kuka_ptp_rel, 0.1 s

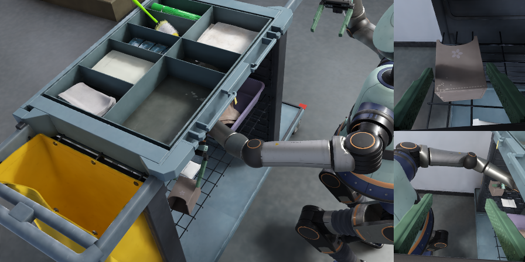R joints 65 45 -5 119 -51 89 -5, 289 -126 1116, -4 93 -37, 100 2 -5, 80. L joints 79 23 -95 48 -135 106 122, 561 400 749, -9 78 -62, 99 12 1, 80. Torso joints 184. Camera 5 993 1904, 42 -52 -74, -85 -52 -11

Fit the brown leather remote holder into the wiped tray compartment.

R: PTP_REL {A1 -0.09, A2 0.03, A3 0.06, A4 -0.01, A5 0.02, A6 0.02, A7 -0.06}
L: PTP_REL {A1 0.96, A2 1.98, A3 -0.35, A4 4.30, A5 -0.25, A6 -0.03, A7 -0.18}
